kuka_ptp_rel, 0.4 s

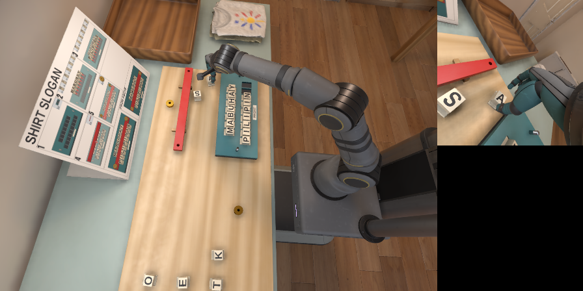R joints 19 34 -16 77 -21 43 52, 520 -330 58, 0 0 -100, 34 -94 0, 25, tips 12 13 105, 13 65 105, 6 36 62. Torso joints 358. Base. Camera 500 223 739, -4 -38 -93, -100 -7 7

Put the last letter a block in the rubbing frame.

PTP_REL {A1 -0.35, A2 1.45, A3 -0.55, A4 1.55, A5 -0.42, A6 -2.74, A7 1.42}
GRIP(13.4)
SET_thumb({thumb_x 0.1, thumb_y 5.6, thumb_z 0.1})
SET_index({index_x 0.0, index_y -5.1, index_z 0.0})
